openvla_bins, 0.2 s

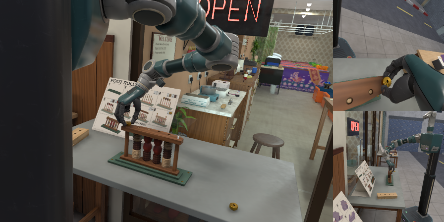R -148 41 981, -7 95 29, -88 8 -47, 19, tips 16 32 123, 24 65 125, 6 67 124, -10 41 63, -21 39 57. Base. Camera 504, 9 -96 -28

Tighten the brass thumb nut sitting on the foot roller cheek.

128 128 128 124 176 141 11 127 125 129 128 130 128 128 129 129 128 128 128 128 128 127 128 128 128
